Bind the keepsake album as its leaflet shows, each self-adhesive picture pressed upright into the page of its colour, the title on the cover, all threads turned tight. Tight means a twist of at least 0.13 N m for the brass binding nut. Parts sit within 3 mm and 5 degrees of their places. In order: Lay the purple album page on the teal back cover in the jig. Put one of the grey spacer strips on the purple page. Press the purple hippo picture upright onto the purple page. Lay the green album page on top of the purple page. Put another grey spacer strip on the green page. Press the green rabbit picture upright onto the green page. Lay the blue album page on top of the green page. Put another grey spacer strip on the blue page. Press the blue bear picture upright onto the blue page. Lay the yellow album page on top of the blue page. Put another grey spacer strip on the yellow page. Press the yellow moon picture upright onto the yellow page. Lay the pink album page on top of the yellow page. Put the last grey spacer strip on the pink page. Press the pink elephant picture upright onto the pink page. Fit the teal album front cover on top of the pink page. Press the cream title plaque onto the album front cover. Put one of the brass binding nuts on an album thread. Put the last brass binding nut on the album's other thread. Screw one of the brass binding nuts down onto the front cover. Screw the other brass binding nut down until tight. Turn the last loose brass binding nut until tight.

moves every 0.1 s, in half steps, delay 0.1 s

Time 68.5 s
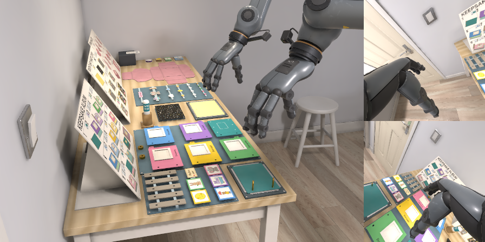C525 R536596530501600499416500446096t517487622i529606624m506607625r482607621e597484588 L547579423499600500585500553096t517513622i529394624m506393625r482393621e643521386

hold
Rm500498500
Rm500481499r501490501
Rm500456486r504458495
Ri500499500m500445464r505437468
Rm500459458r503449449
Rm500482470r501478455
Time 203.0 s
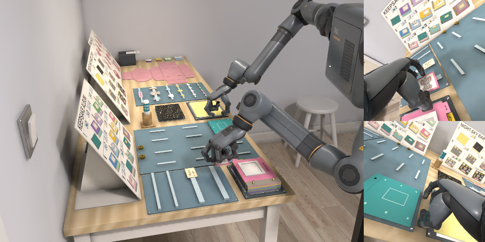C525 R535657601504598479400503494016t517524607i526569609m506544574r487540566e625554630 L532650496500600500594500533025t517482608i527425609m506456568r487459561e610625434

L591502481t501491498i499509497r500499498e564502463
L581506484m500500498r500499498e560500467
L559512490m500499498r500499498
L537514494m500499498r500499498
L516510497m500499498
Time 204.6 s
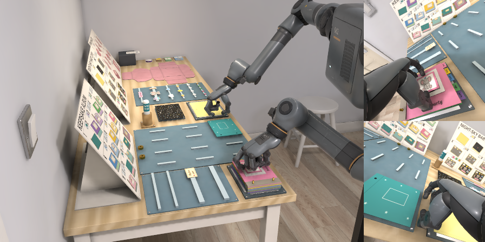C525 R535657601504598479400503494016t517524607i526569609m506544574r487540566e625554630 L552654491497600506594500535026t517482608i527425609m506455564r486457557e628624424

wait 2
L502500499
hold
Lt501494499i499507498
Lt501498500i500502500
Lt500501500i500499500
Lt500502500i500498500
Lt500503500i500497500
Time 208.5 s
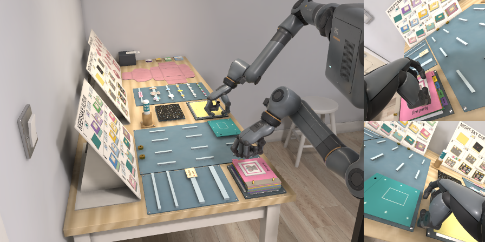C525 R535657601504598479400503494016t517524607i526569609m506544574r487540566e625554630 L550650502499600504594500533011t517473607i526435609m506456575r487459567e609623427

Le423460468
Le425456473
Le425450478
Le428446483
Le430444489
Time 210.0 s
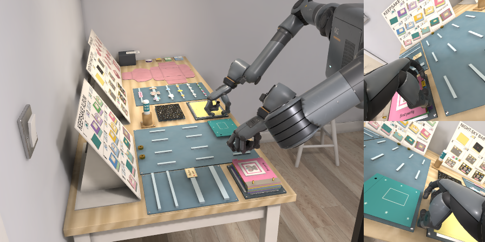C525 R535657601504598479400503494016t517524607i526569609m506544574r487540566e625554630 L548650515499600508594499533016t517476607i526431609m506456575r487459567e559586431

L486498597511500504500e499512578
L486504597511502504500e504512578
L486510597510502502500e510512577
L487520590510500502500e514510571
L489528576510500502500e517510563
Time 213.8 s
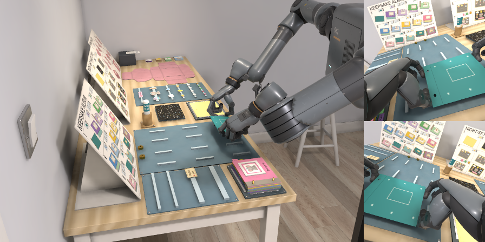C525 R537651577507593465400505493016t517524607i526569609m506544574r487540566e625557630 L544651537493593536595495532017t517477608i526430609m506456575r487459567e560590437

R509500392 L511498402e513480405
R509500392 L511498402e518474407
R510500391 L511500402e524470407
R510498391i500499500e476574478 L509498403e532464408
R510498391500500500500e471576472 L509498403i500501500e539460410
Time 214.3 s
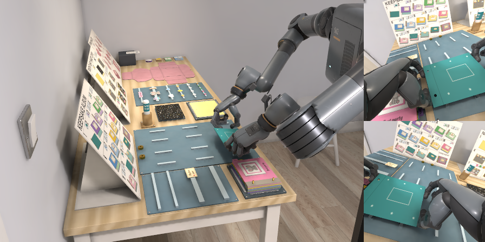C525 R540651552508593464400505493016t517524607i526569609m506544574r487540566e623572628 L546651512493593536595495532017t517477608i526431609m506456575r487459567e565585416

R510500391e468578464 L511498402e547454412
R510500391 L511498402e553448415
R510500391i500501500 L509498403e560444421
R510500396 L509500407e562444431
R510498404 L509498416e561444442
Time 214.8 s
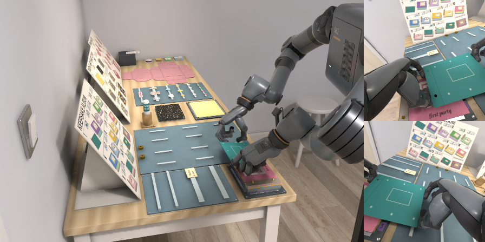C525 R542651524507593464400505493016t517524607i526568609m506544574r487540566e614592617 L549651485493593536594495532016t518476608i526431609m506456575r487459567e578572392

R509498425 L508498437i500500501e549454459
R506500448 L505498460
R503500470 L502498481
R502498486i500501501 L501498497
Li500499500
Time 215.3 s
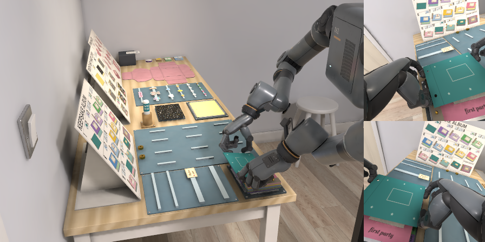C525 R543650508507593464400505493016t517524607i526569609m506544574r487540566e608602607 L550651468493593536594495532016t518476608i526431609m506456575r487459567e590562382

hold
hold
hold
R505500496499498498500 L501498506502502499500
R514502496501500493500 L508498507503502492500
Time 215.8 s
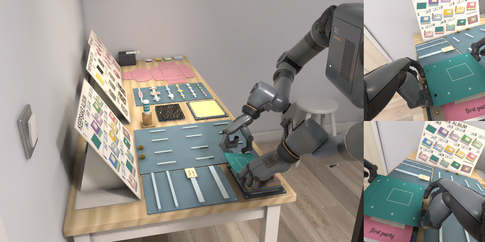C525 R544650508507593464400505493016t517524607i526569609m506544574r487540566e608602607 L550651468493593536594495532017t518476608i526430609m506456575r487459567e590562382

R522502496502502486500 L517500508504504485500
R529502495503502479500 L523500507504506480500
R532502494503502479500 L527500505504506480500
R528502493503500483500i500499500 L522502505505504482500i500501500
R521502492502500486500 L516502506503504488500i500502500
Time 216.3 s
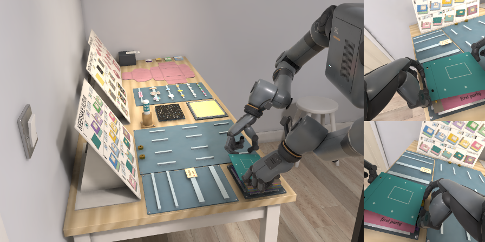C525 R551651508521592466402521497017t517524607i526570609m506544574r487540566e607602607 L556652468509591540593478530017t518476608i526429609m506456575r487459567e592558381

R513504494 L510504506501504493500
R506506495 L505506506
R504508494 L502506508i500502501
R502508495 L502506508
R502506495 L502506508
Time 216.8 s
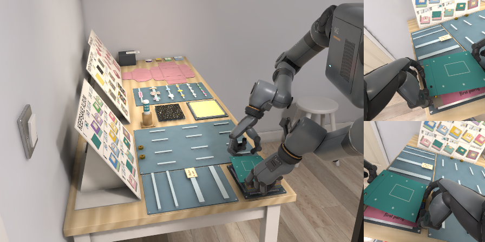C525 R552653508524591467403525497016t517524607i526569609m506544574r487540566e607603606 L557653468512591540592475529016t518477608i526431609m506456575r487459567e592558381

R502506495 L501506506
Ri500499500 L500504504
hold
Ri500501500
Ri500501500 Li500499500
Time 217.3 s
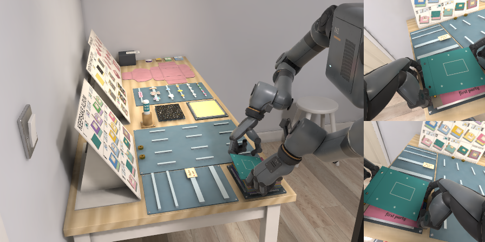C525 R552654507524591467403525496016t517524607i526568609m506544574r487540566e607603606 L557654469512591540593475529016t517477608i526432609m506456575r487459567e591559381

hold
hold
Lt500500499
R501500502 L502500499
R500498504
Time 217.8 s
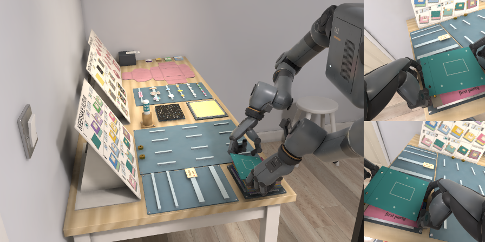C525 R552654508524591467403525496016t517524607i526569609m506544574r487540566e607603606 L557654469512591540593475529016t517476607i526431609m506456575r487459567e591559381

R499496507 L502498495
R499498507 L501498493t500500501i500499500
R499498507 L502498490
R498496510 L503496488
R497498512502500504500 L501496488497500504500
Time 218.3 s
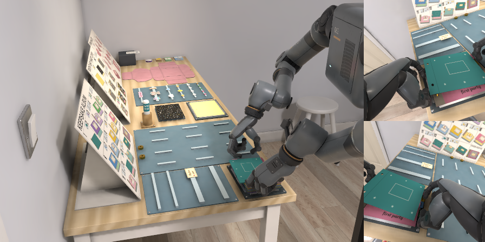C525 R552653510524591467403525496016t517524607i526569609m506544574r487540566e608602608 L558654467512591540593475528017t517476608i526430609m506456575r487459567e594557380

R500500509508502512500 L498498490489502510500
R500500504513504518500e505508496 L497500493483502515500e484512508
R501500502514506520500 L497500493481502516500
R499502503512506521500 L495500494481502516500
R502502504510504517500 L497500493484502512500
